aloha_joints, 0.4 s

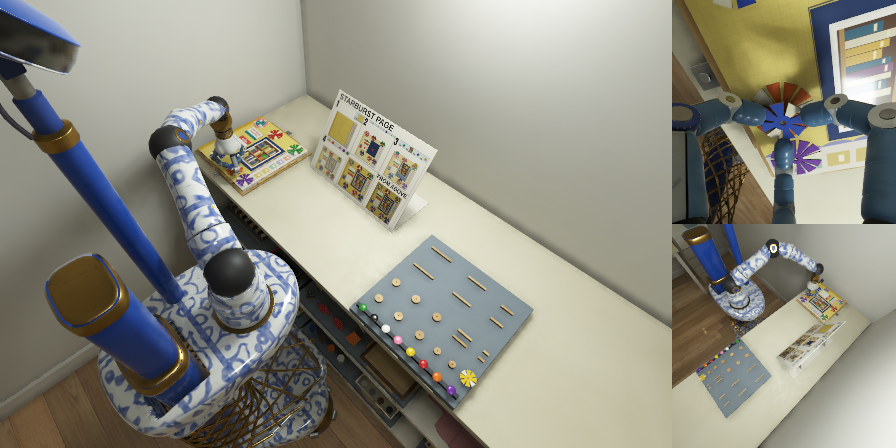R joints -82 61 -43 68 41 66 83, 359 506 33, 0 0 -100, 70 -72 0, 32, tips 0 -25 132, 21 12 132, -20 12 132. Torso joints 489. Base. Camera -66 -482 983, 42 45 -79, 72 -69 0
[-1.424, 1.061, -0.758, 1.186, 0.715, 1.151, 1.451, 0.23, 0.000, -0.025, 0.132, 0.021, 0.012, 0.132, -0.020, 0.012, 0.132, 0.489, 0.000, 0.000, 0.000]

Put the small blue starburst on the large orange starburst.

[-1.422, 1.077, -0.747, 1.193, 0.723, 1.127, 1.447, 0.21, 0.000, -0.025, 0.132, 0.020, 0.012, 0.131, -0.019, 0.011, 0.132, 0.489, 0.000, 0.000, 0.000]
